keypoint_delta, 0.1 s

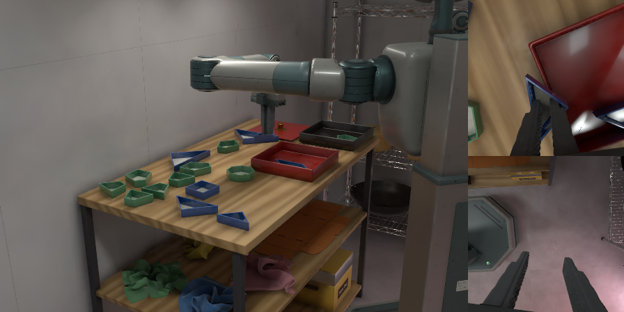R 796 409 1882, 0 100 0, 69 0 72, 52. L 116 543 1812, 0 100 0, 69 0 -72, 13. Base. Camera 637, 0 33 95, 100 1 0

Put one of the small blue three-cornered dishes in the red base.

R500500500 L529508509509500500490500498 B500500500
